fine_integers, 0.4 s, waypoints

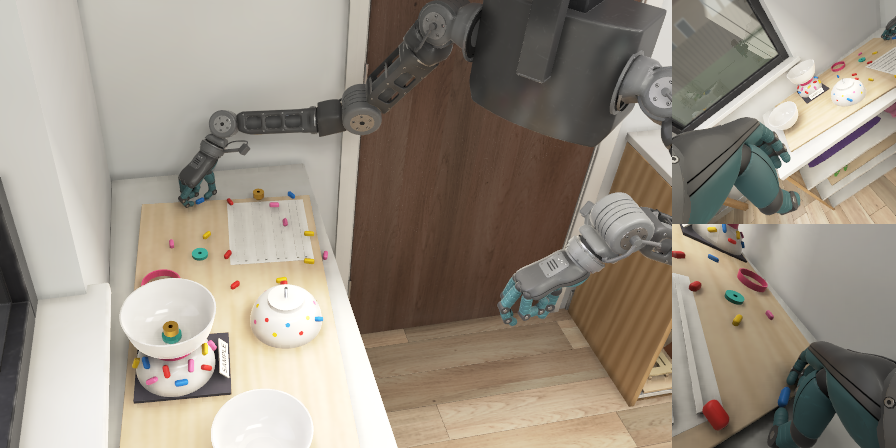R 415 -697 7, 3 -1 -100, 99 -11 3, 20, tips 16 22 107, 17 72 107, 7 43 74, -10 40 66. L 518 241 313, 0 0 -100, -77 64 0, 40, tips 15 -19 125, 23 -74 125, 6 -74 125, -10 -40 66. Base. Camera 1408 492 1183, -62 -46 -63, -62 78 4
41521,-69690,722,23186,20844,199,2048,1631,2220,10655,1670,7189,10719,660,4347,7407,-987,4022,6574,51835,24135,31314,-13260,28472,-6,4010,1469,-1918,12462,2327,-7406,12542,606,-7449,12481,-1019,-4026,6617,0,0,0

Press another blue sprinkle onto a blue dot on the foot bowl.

41478,-69522,594,23200,20865,184,1273,1727,2736,10655,1771,6674,10831,661,4348,7417,-988,4022,6564,51800,24170,31345,-13261,28472,-1,3981,1468,-1948,12393,2325,-7426,12545,603,-7468,12487,-1032,-4030,6572,-2,8,-1
